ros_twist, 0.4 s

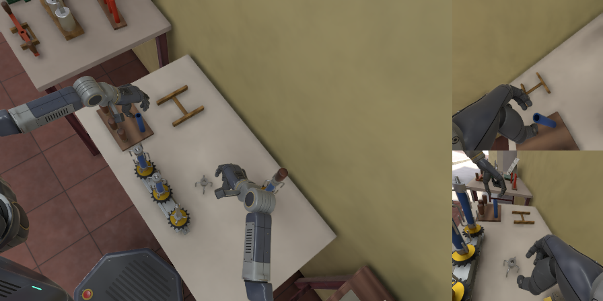R 538 -50 901, -24 29 -93, 76 65 1, 25, tips 15 19 124, 15 74 125, 7 44 74, -10 40 66, -22 39 60. L 571 337 906, 0 0 -100, -97 26 0, 36, tips 15 -21 124, 24 -73 125, 6 -72 125, -10 -40 66, -21 -39 60. Base. Camera 232 -172 1946, 37 15 -92, 59 -80 10

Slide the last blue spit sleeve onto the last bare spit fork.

right_twist: {linear: {x: 0.026, y: -0.034, z: -0.032}, angular: {x: 0.08, y: 0.09, z: -0.07}}
right_gripper: {position: 0.025}
right_thumb: {thumb_x: 0.000, thumb_y: 0.000, thumb_z: 0.000}
right_index: {index_x: 0.000, index_y: 0.000, index_z: 0.000}
right_middle: {middle_x: 0.000, middle_y: 0.000, middle_z: 0.000}
right_ring: {ring_x: 0.000, ring_y: 0.000, ring_z: 0.000}
right_little: {little_x: 0.000, little_y: 0.000, little_z: 0.000}
left_twist: {linear: {x: 0.000, y: 0.000, z: 0.000}, angular: {x: 0.00, y: 0.00, z: 0.00}}
left_gripper: {position: 0.036}
left_thumb: {thumb_x: 0.000, thumb_y: 0.000, thumb_z: 0.000}
left_index: {index_x: 0.000, index_y: 0.000, index_z: 0.000}
left_middle: {middle_x: 0.000, middle_y: 0.000, middle_z: 0.000}
left_ring: {ring_x: 0.000, ring_y: 0.000, ring_z: 0.000}
left_little: {little_x: 0.000, little_y: 0.000, little_z: 0.000}
cmd_vel: {linear: {x: 0.000, y: 0.000}, angular: {z: 0.000}}
